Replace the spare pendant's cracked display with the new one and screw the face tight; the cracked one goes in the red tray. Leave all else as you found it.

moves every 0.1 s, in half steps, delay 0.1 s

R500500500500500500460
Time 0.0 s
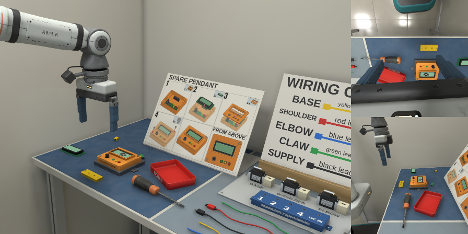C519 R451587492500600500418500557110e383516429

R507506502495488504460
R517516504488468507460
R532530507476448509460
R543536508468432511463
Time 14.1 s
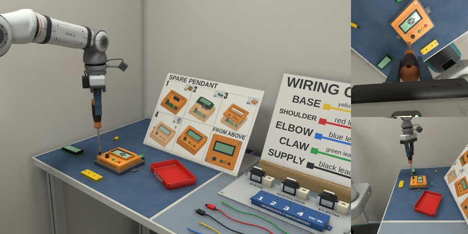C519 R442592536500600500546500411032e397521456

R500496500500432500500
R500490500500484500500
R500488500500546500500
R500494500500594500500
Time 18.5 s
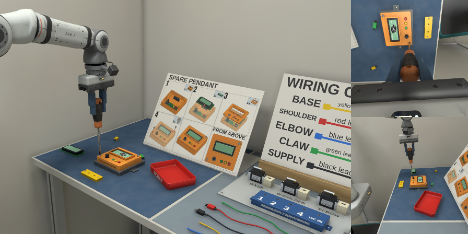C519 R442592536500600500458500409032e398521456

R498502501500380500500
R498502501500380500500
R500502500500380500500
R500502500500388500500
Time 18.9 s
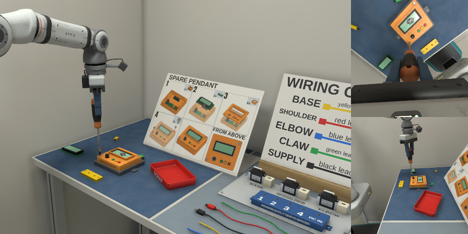C519 R442592536500600500544500410032e397521456

R500502500500428500500
R500502500500472500500
hold
hold
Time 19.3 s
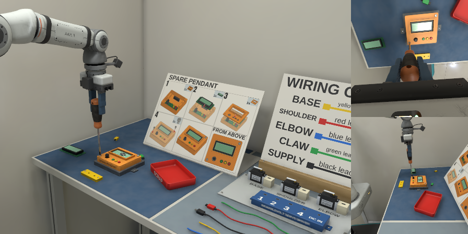C519 R442592536500600500578500437032e397521456

R500496500
R500490500500508500500
R500488500500550500500
R500494500500594500500
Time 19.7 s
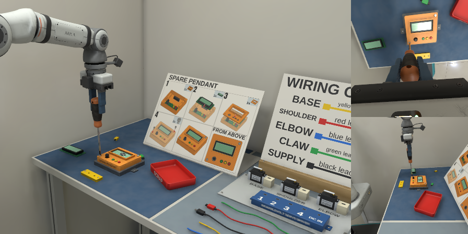C519 R442591536500600500567500426032e397521455

R500500500500614500500
R500500500500618500500
R502498499500618500500
R502498499500618500500
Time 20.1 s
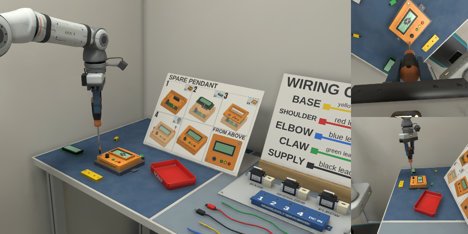C519 R442591536500600500487500401032e397521455

R500500500500618500500
R500500500500618500500
R500500500500620500500
R500500500500620500500
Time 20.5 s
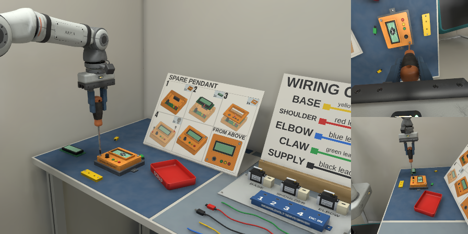C519 R443591536501600500415500448032e397521456

R499498498500618500500
R499498498501618502500
R500498500501618502500
R500500500500620500500
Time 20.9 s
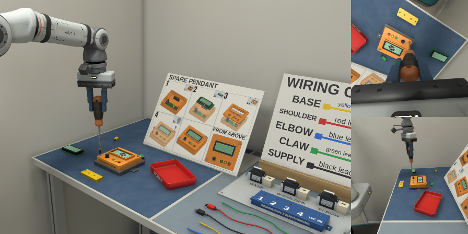C519 R442591536500600500406500533032e397521455

R500500500500620500500
R499500498500618500500
R500498500500618500500
R500500500500618500500
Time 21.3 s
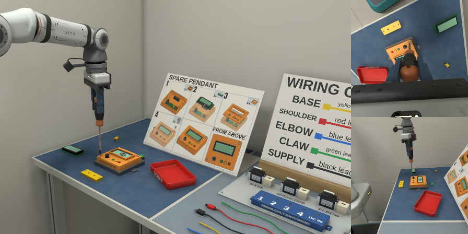C519 R442591536500600500466500594032e397521456

R500500500500618500500
R500498500501620502500
R500498500500620500500
R500500500500610500500
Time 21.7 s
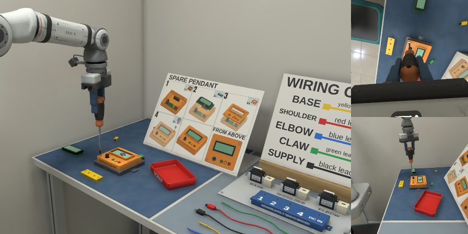C519 R442591536500600500552500585032e398521456

R500506500500568500500
R499510498500518500500
R499508498500456500500
R500504500500406500500
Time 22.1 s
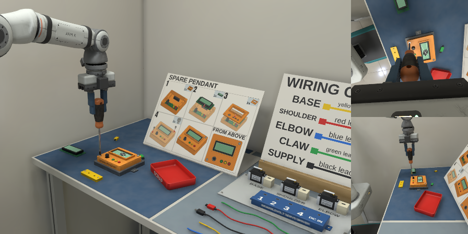C519 R442592536500600500565500576032e398521456

R500502500500384500500
R500502500500382500500
R500502500500382500500
R500502500500380500500
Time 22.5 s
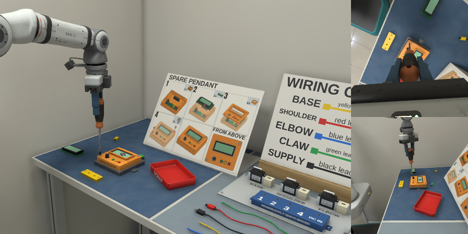C519 R442592536500600500484500599032e398521456

R501502502500380500500
R501502502500380500500
R501502502500380500500
R500502500502382499500
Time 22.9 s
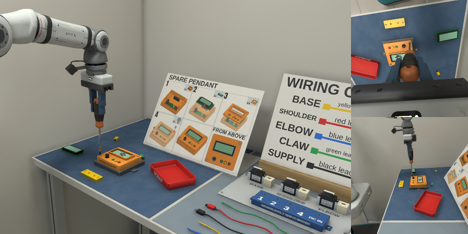C519 R442592536500600500413500549032e398521456

R500502500502382499500
R500502500500380500500
R501502502500380500500
R501502502500382500500
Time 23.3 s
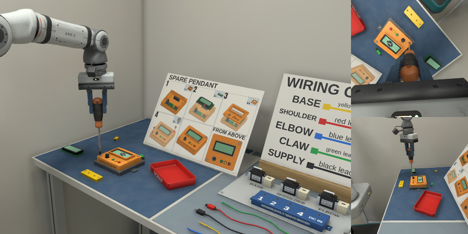C519 R442592536500600500407500463032e398521456

R500502500500382500500
R500502500500382500500
R500502500500380500500
R500502500500380500500
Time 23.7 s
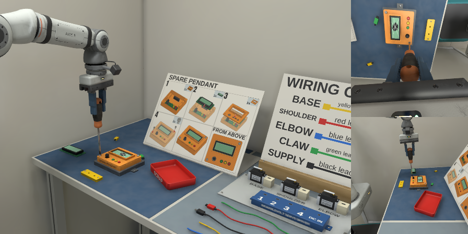C519 R442592536500600500470500405032e398521456

R500502500500382500500
R500502500500382500500
R500502500500382500500
R500500500500390500500
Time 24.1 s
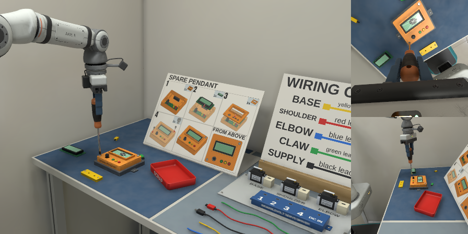C519 R442592536500600500554500416032e398521456

R500494500500430500500
R500490500500482500500
R500490500500546500500
R500496500500594500500
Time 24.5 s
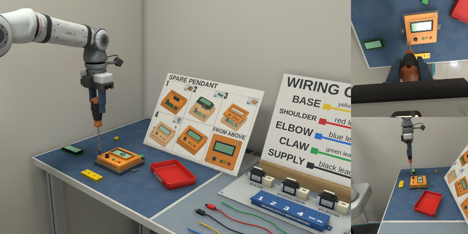C519 R442591536500600500567500426032e398521456

R500498500500614500500
R500498500500618500500
R500498500500618500500
R500500500500618500500
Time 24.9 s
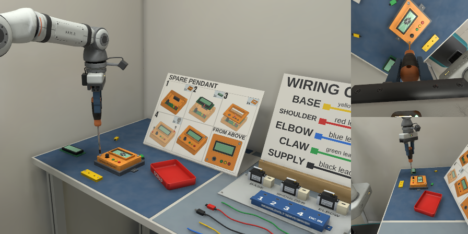C519 R442590537500600500487500401032e397521456

R500500500500618500500
R500500497500618500500
R500500497500620500500
R500498500498620501500
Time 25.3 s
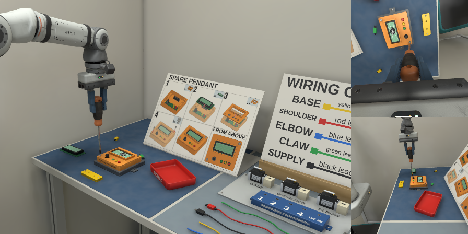C519 R443591536500600500415500448032e397521455

R500498500498618501500
R500500500500618500500
R499500498500620500500
R499498498500618500500
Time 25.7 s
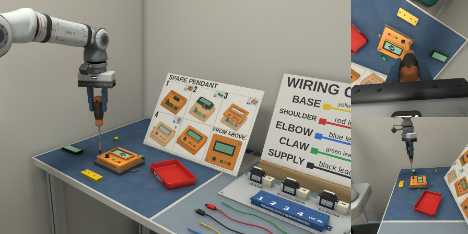C519 R442591536500600500406500534032e398521456

R500500500500618500500
R500498500500620500500
R500498500500620500500
R500500500500618500500
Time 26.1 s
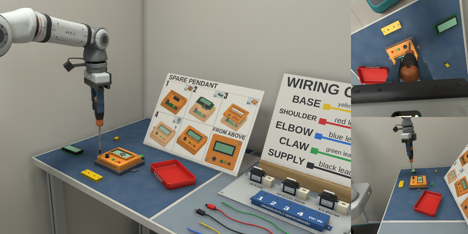C519 R442590536500600500467500594032e398521456

R500500500500618500500
R500500500500618500500
R500498500500618500500
R500500500500610500500
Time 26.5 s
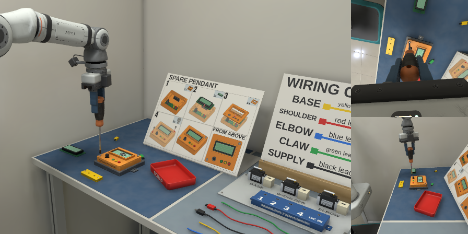C519 R442591536500600500552500586032e398521456

R500506500500570500500
R499512498502526499500
R499508498
R500502500500500500500
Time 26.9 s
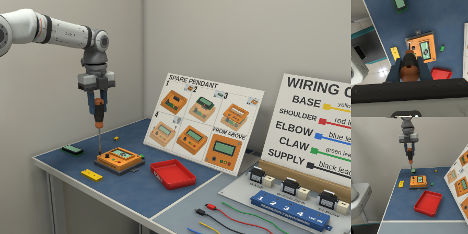C519 R442592536500600501576499565032e397521455

hold
hold
R500502500500450500500
R500502500500400500500
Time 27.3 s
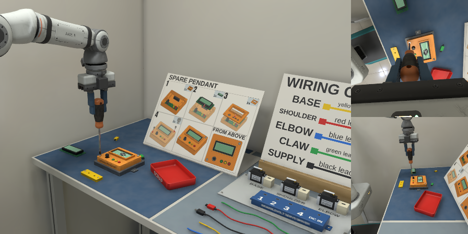C519 R442592536500600500566500575032e398521456

R500502500500382500500
R500502500500380500500
R500502500500380500500
R500502500500380500500
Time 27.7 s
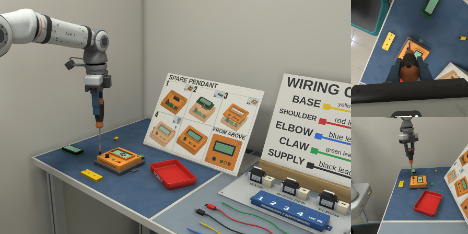C519 R442592536500600500484500599032e398521456

R500502500500380500500
R500502500500380500500
R500502500500380500500
R500502500500378500500
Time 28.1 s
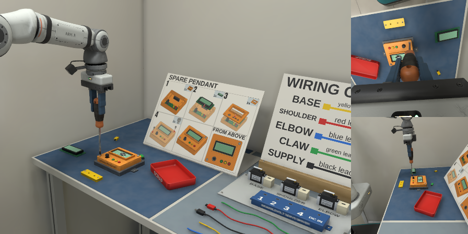C519 R442592536500600500414500551032e398521456

R500502500500378500500
R500502500500380500500
R500502500500380500500
R500502500500378500500
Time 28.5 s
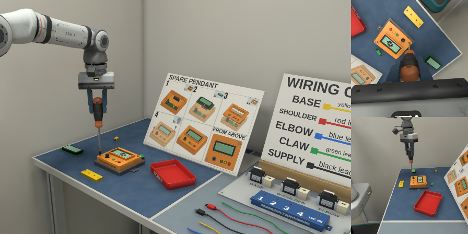C519 R442592536500600500406500465032e398521456

R500502500500378500500
R500502500500380500500
R498502501500380500500
R498502501500380500500
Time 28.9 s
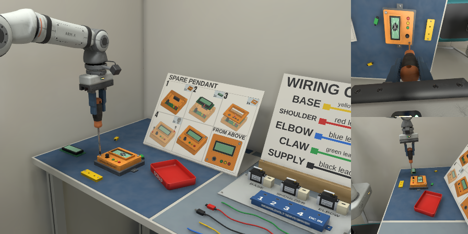C519 R442592536500600500469500405032e398521456

R500502500500380500500
R500502500500380500500
R500502500500380500500
R500500500500386500500
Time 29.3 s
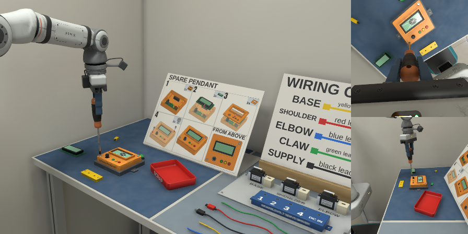C519 R442592536500600500554500416032e397521456

R500494500500428500500
R500490500500482500500
R500490500500544500500
R500496500500594500500
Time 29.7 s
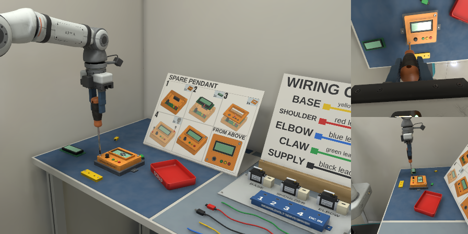C519 R442591536500600500567500426032e397521455

R500498500500614500500
R500500500500618500500
R500498500500618500500
R500500500500618500500
